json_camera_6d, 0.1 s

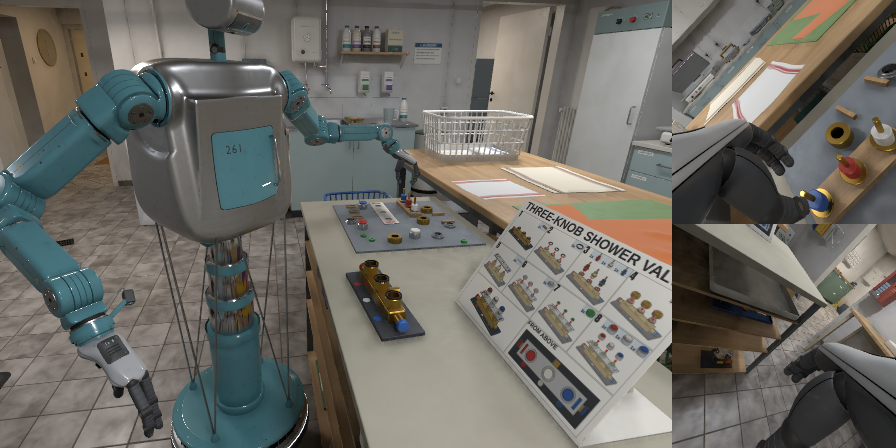R -342 312 683, -1 93 36, 80 22 -56, 96, tips 15 -12 123, 21 106 124, 4 106 125. L 288 -177 1650, -1 93 36, -100 2 -10, 38, tips 15 -20 125, 24 -73 125, 7 -73 125. Base. Camera 1337, 1 -93 -36
{"right": {"position": [-0.342, 0.312, 0.683], "rotation": [0.599, -0.282, 0.750, 0.801, 0.221, -0.557], "gripper": 0.096, "thumb": [0.015, -0.012, 0.123], "index": [0.021, 0.106, 0.124], "middle": [0.004, 0.106, 0.125]}, "left": {"position": [0.288, -0.177, 1.650], "rotation": [0.099, 0.356, -0.929, -0.995, 0.024, -0.097], "gripper": 0.038, "thumb": [0.015, -0.020, 0.125], "index": [0.024, -0.073, 0.125], "middle": [0.007, -0.073, 0.125]}, "base": [0.000, 0.000, 0.000]}

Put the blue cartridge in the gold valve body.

{"right": {"position": [-0.342, 0.312, 0.683], "rotation": [0.599, -0.282, 0.750, 0.801, 0.221, -0.557], "gripper": 0.096, "thumb": [0.015, -0.012, 0.123], "index": [0.021, 0.106, 0.124], "middle": [0.004, 0.106, 0.125]}, "left": {"position": [0.287, -0.169, 1.655], "rotation": [0.096, 0.356, -0.929, -0.995, 0.022, -0.095], "gripper": 0.037, "thumb": [0.016, -0.021, 0.125], "index": [0.024, -0.073, 0.125], "middle": [0.007, -0.073, 0.125]}, "base": [0.000, 0.000, 0.000]}
